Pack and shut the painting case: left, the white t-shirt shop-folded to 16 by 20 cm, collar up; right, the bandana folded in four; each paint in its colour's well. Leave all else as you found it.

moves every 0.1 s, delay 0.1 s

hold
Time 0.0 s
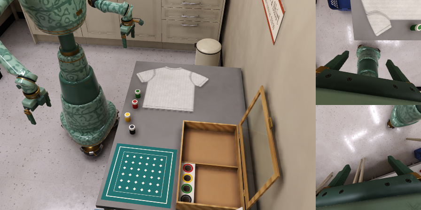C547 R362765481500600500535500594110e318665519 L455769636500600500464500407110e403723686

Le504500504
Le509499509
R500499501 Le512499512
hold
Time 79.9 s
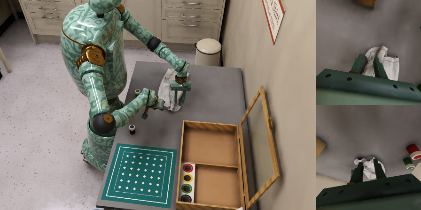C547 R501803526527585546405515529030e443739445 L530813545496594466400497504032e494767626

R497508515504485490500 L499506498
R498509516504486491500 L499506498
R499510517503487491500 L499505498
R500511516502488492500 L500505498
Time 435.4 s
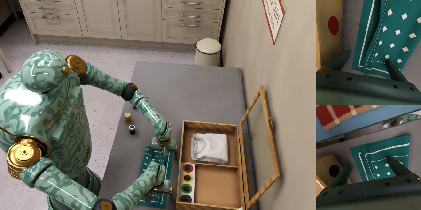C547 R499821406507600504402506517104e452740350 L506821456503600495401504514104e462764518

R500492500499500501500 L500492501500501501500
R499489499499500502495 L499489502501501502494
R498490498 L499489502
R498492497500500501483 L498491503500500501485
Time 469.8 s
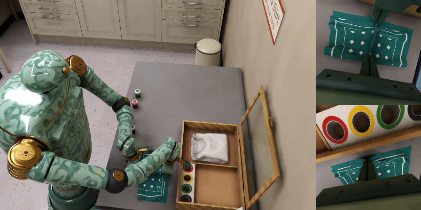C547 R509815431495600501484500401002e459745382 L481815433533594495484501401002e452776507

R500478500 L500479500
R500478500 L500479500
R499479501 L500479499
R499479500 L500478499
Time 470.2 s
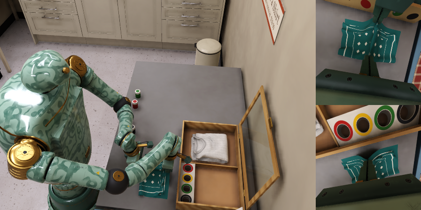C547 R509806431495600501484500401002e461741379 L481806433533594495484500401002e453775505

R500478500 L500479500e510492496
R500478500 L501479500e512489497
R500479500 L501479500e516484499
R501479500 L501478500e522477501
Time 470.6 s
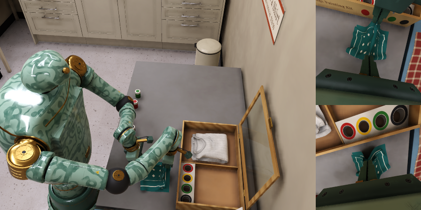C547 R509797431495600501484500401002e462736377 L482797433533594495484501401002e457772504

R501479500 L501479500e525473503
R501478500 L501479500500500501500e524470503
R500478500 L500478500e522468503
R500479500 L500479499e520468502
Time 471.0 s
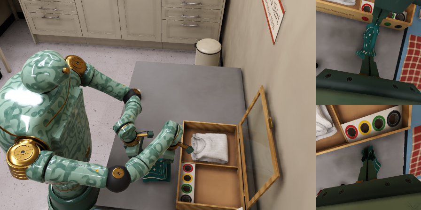C547 R510787431495600501484500401002e463731376 L482787433533594495484501401002e467761504

R501480500 L501480500e518469502
R501483500 L501483500e514474501
R500486500 L501486500e509480500
R500489500 L500489500e506486500
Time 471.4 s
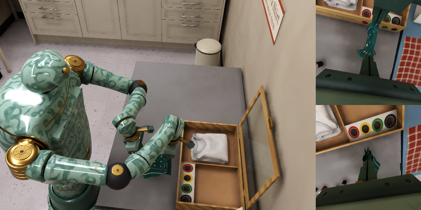C547 R510779431495600501484500401002e464725375 L483779433533594495484501401002e475748505

R500493500 L500493500
R500496500 L500496500
hold
hold
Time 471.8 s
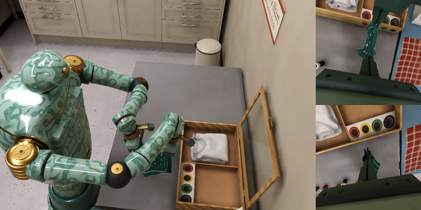C547 R510777431495600501484500401002e464723375 L483777433532595495484501401002e476744505

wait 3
R500499499500502500500 L500499500500502500500
R500498498500504500500 L501498501500504499500
R500497496500506499500 L502497502500506499500
R500496494500509498500 L502496503500509499500
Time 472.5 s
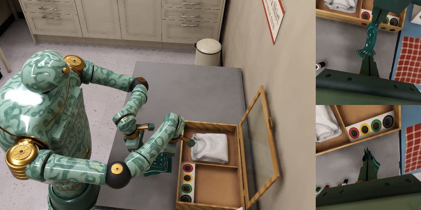C547 R511776430495600501481500402002e464723375 L483776433533594494481501402002e476744506

R500494492500511498500 L503495503500511498500
R500494491500513499500 L505494503500513498500
R501493489500515499500 L508493503501515498500e494511507
R502492487500517498500 L509492502501517497500
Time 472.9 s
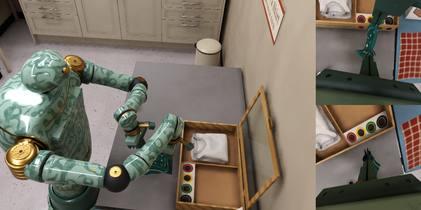C547 R511774427498600502465501406002e464721371 L485774435533594489465501406002e475746509

R502491487500518498500 L510492501500518497500
R502491486500518498500 L510492500500518497500
R502491487501517497500 L511492499501517497500
R502491486501517496500 L512491498502517496500e496508499
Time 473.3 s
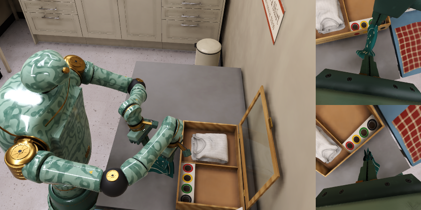C547 R512771421502600503442503419002e463718365 L489771435533592481442504419002e472751511

R502491485501517495500 L513490497502517495500e496509496
R503490485501517494500 L515490496502517494500e497507495
R504491485502517495500 L516491495502517494500e498505494
R504491485502517495500 L517491493502517494500
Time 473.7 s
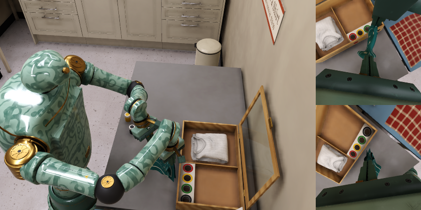C547 R513767415510599503423510437002e460714357 L495767434533591475423510436002e471754510

R504491485502517494500 L519491492501517494500
R505491484502517494500 L520491492502517494500
R505492484502516494500 L519492492502517493500
R506493484502515493500 L520493491503516492500
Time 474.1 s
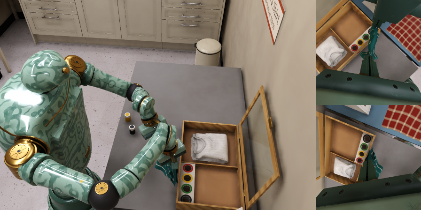C547 R516763408519598503411519459002e457712350 L504763431533589469411519459002e471755506

R506494484503515492500 L521494490504515491500
R507495483504515491500 L521494488504514490500
R508495483505514490500 L522494486504514489500e500498484
R508495483505514490500 L523494484504514490500
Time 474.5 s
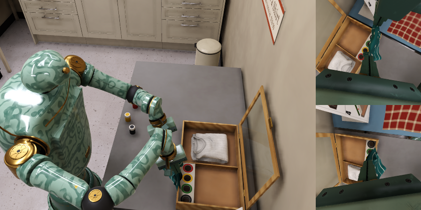C547 R519760401532595502407531481002e454711344 L513761426536587466407531481002e471754501

R508496484504513491500 L521495484504513491500
R508497486503511492500 L519496486503512491500
R507497489503510493500 L517497488503510492500
R506498491502508495500 L514497489502508494500
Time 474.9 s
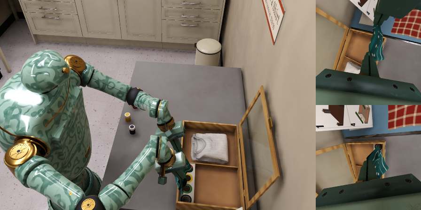C547 R523759394545590501410544502002e450712338 L523759419541584463410544502002e472751495

R504498492501506496500 L510498491501506495500
R503499495501504497500e497497496 L507498495501504496500
R501499498
L500499499
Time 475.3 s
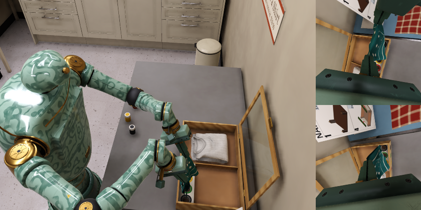C547 R525758390550586498414550511002e448712336 L528758415543582461414550511002e473749492

R499499500500500500500
hold
hold
B502503500
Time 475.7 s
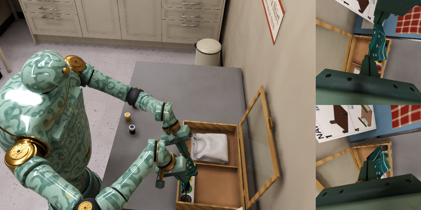C547 R525758390550586498414550512002e448712336 L528758415543581461415551512002e473748492

B506508500
B511513500
B515518501
B519522501
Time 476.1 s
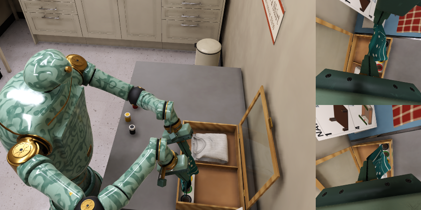C547 R527758393551586499414550512002e451712339 L530758418543581461415551512002e476748495

L500500501500501500500 B521524501
B521524501
B520524501
B518522500
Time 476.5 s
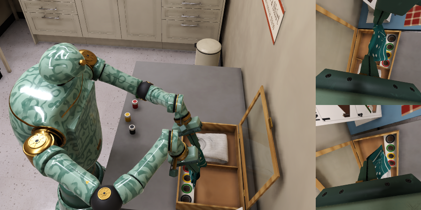C547 R538758402550586499414550511002e462712348 L541758427543581461415551512002e486748504

B515519500
R499499500 B511514501
B507508501
hold
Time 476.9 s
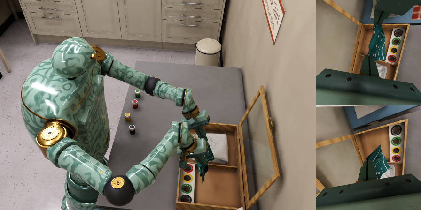C547 R546758410550586499414550511002e469712355 L549758435543581461415551512002e494748512

hold
hold
hold
hold
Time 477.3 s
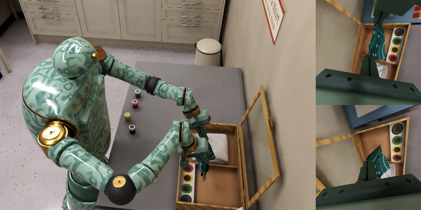C547 R546758410550586499414550511002e470712356 L549758435543581461415551512002e494748512

hold
hold
hold
hold
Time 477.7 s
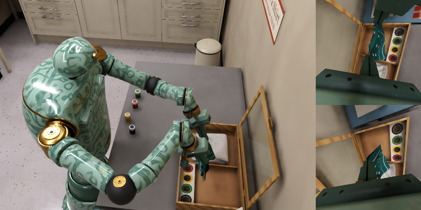C547 R546758410550586499414550511002e470712356 L549758435543581461415551512002e494749512

hold
hold
hold
R502500499499501496500 L503500499499501496500
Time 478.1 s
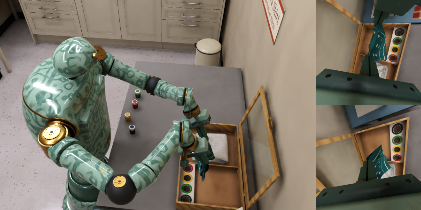C547 R547758410550586499414550511002e470712356 L549758435543581461415551512002e494748512

R506502496498502492500 L508501498497501492500
R513506494497503488500 L514506496496501489500
R521510492496502485500 L521510493496501485500
R529516491496501484500 L530516491497502484500
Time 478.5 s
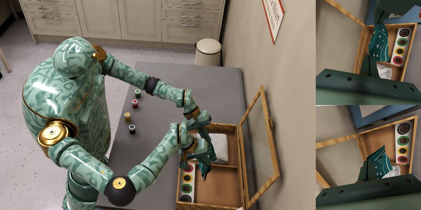C547 R550759409559580495420559512002e470714355 L553759434550575458420559511002e493751514

R536521490497502484500 L536520491497502484500
R541526489497503484500 L541525490497503484500
R543528488497502485500 L544528489497503485500
R543528489498502488500e511522522 L544529490497502488500
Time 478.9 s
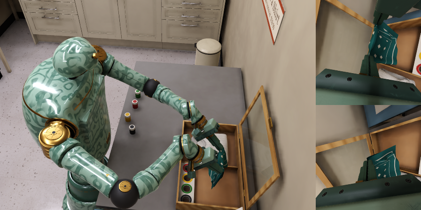C547 R565768405575565489436576511002e472724359 L568768430564560453436576510002e492754513

R538528491499502492500e512518526 L538529492498502492500
R507527498500502501500e504512512 L508527499501502502500
R470526504502501511500e494504492 L472524505502501512500
R451524506503501517500 L453524507503501517500
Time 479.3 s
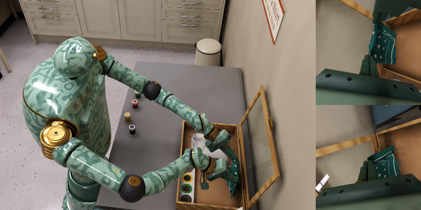C547 R578781402580558486443582511002e476732367 L581781426568554450443582511002e492750505

R450523506503501519500 L451523506503501518500
R455528506503501520500 L456528505503500519500
R460532505503500520500 L461531505503500519500
R466534504502500519500 L467534504503501519500
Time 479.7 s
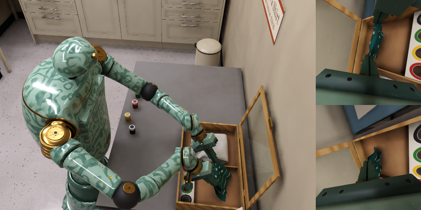C547 R558792404563577488425564515002e472732361 L562792429552571452425564514002e488759512

R474534503502500519500 L474535503503500519500
R483533502503501519500 L482533502502500520500
R489530501503501519500 L488531501502500519500
R495525501502500518500 L495526500502500519500
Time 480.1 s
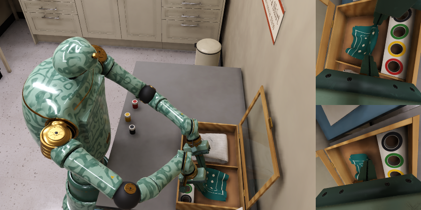C547 R546807405539592491410540517002e472736363 L551807431529584455410540517002e486761510

R498520501502500517500 L499521500503500518500
R500512500502500511500 L499512500502500511500
L498504501
hold
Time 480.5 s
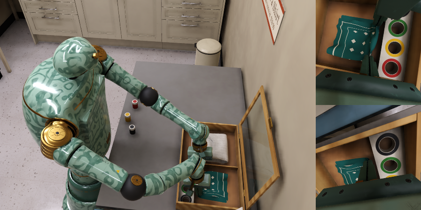C547 R545816406516599494403517518002e476739373 L549816430508590457403517518002e488752497

hold
L500500501500500501500
hold
hold
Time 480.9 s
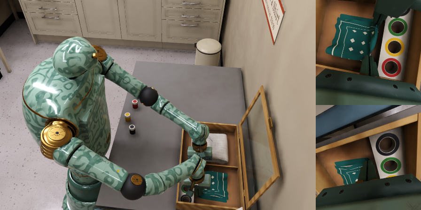C547 R545816406516599495403517518002e476739373 L549816431508590458403517518002e488752497

R500499501500500500510 L500499500500500499510
R500499500500500500512 L501499500500500500512
R501499500
L501499500
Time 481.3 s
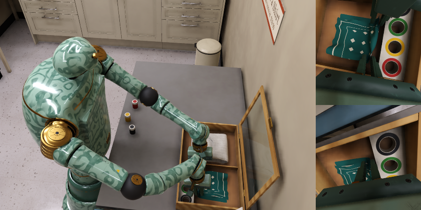C547 R545816406516599495403517518014e476739373 L549816431508590458403517518014e488751496

R500496500 L500496501
R498493500 L499493502
R495491501 L496492504
R492491502 L494492505
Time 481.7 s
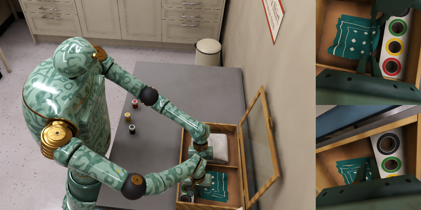C547 R545815406516599495403517518014e476739373 L550815431507590458403516518014e488752497

R490493501e499492492 L490494504
R488495502 L488495504
R487493502500500501500 L488494505
R489489502 L489490506500500500500
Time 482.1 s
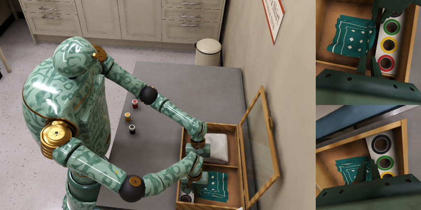C547 R541812406516598494403517518014e475736369 L546812433508590458403517518014e487757504

R493482502 L494483508
R496476501 L498478510
R499474501 L502476510
R501478501 L503479509
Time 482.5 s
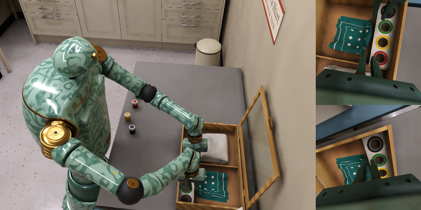C547 R538804407516599494403517518014e474732365 L543806437508590458403517517014e487760511

R502486501 L502488505
hold
L500499500
hold
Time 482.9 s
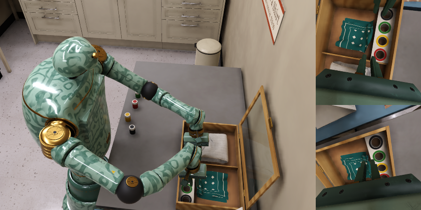C547 R539798407516599494403516518014e475728365 L544800439508590458403517518014e489758513

R501500500500499500495 L501499499500500500495
R510503502501497499500 L507501491499498499500
R521508504502495498492 L514503481497496499493
R526514504502496497500 L516508474498497498500
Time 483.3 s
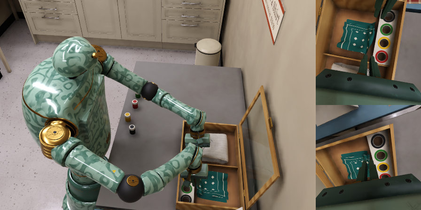C547 R542799408516599496403517515000e475729366 L546800436509590457403517515000e489757511

R525518504501498495500 L515512472499499496500
R519520502500500495500 L511517481499499496500
R511521500499500497500 L508519493500499497500
R501518501500500500500 L501518500500500499500
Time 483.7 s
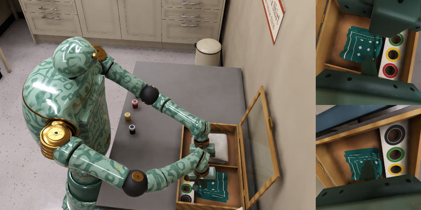C547 R551808409521598498403521513000e478735374 L552807427513589455403521513000e489751498

R493514501500500502500 L493515501500500502500
R488512501500500505500 L488513502501500505500
R487511502501500506500 L487511502501500506500
R488510502501500505500 L488510502501500506500
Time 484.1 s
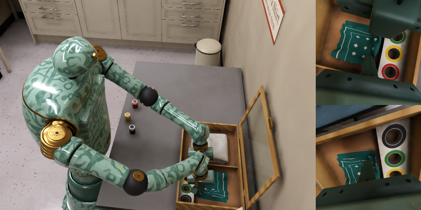C547 R548814409516599498402516513000e478739377 L549813427509589456402517513000e488751495

R490509501501500505500 L490509501501500505500
R493507501500500504500 L493507501500500504500
R496506501500500503500 L496506501500500503500
L498503500
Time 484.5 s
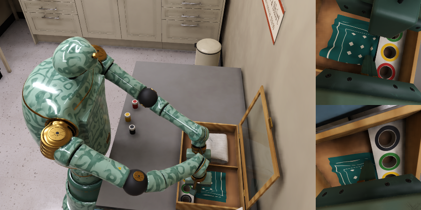C547 R545818410509600499401510513000e478741378 L546817428503590457401509513000e487750493

R499501500
L500500500
hold
hold
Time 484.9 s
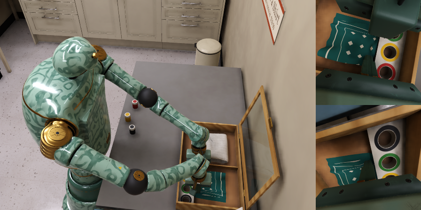C547 R544819410509600499401509513000e478741379 L546818428502590457401509513000e487749491

hold
R500500500
L499500500
R500501500
hold
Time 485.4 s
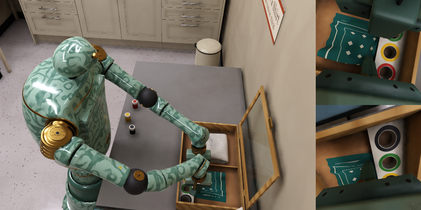C547 R544819410509600499401509513000e478741379 L546818428502590457401509513000e487748491

R499501500 L500500500
L500501500
hold
hold
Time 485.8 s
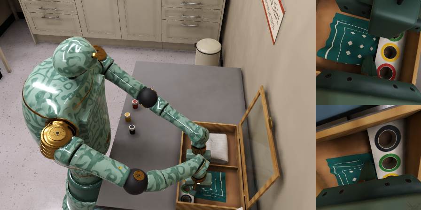C547 R544819410509600499401509513000e478742379 L546818428502590457401509513000e487748491

R500502500
hold
hold
R500496500 L500495500
R500490500 L501490501
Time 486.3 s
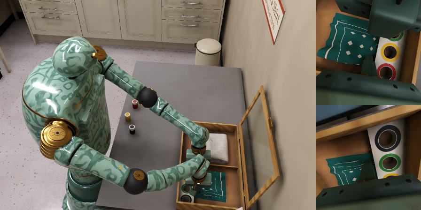C547 R544819410508600499401509513000e478742379 L546818428502590457401509513000e487748491

R501483500 L501485504
R501479501 L501480506
R500477501501500500500 L501476508
R499476500503500500510 L499475511498501501510
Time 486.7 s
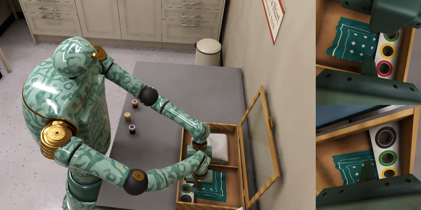C547 R545812410509600499401509513000e478739377 L546811430502590457401509513000e488751496

R497476500507499501507 L493472516496502504509
R493477502511498502510 L487470522495503506504
R488478504514497502500 L480473528494504507500
R483480505516497502512 L475478532494504506505
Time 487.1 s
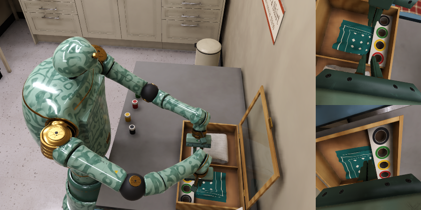C547 R543802410507599511401506512010e476735370 L543799438496588452401504516014e489756508

R480483506516497503500 L474485534496505504500
R479486508515497503506 L475490535498506503505
R478490512510495502500 L475493537499506502500
R477492517504494501506 L475495538500506501505
